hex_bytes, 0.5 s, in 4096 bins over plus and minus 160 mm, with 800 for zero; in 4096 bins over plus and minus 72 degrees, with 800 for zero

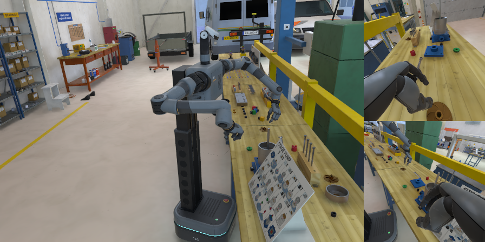R 216 650 1295, -17 91 38, 91 0 41, 24, tips 17 26 124, 25 67 125, 6 67 125, -13 40 66. L 626 836 1929, -44 90 -5, -24 -7 97, 17, tips 17 -23 123, 26 -70 125, 6 -44 75, -13 -40 67. Base. Camera 933, -3 38 92, 100 7 0

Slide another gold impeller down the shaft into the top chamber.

800800800800800800BF280080080080080080080080080080080080067094C9177AE7FB897D0F800800800800800800800800800800800800800800800
